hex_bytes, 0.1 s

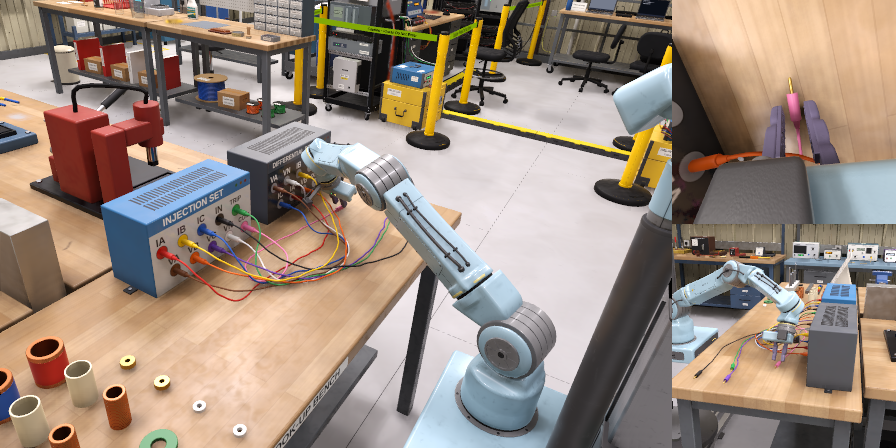R 46 685 1340, 29 87 40, 80 1 -60, 21. Camera 1596, 3 50 87, 100 -6 0

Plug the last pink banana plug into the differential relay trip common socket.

7E3802835800800800B6B
